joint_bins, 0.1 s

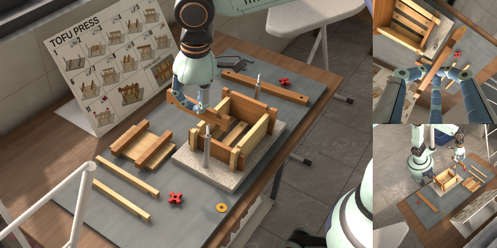R joints -27 2 100 -9 70 -60, 375 163 241, 1 -7 -100, 0 100 -7, 8, tips 0 -16 147, 7 7 143, -6 7 143. Torso joints 181. Base. Camera -28 767 848, 43 -60 -68, -81 -59 1

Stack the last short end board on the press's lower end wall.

135 125 143 128 115 123 0 128 128 128 129 129 129 128 128 128 128 128 128 128
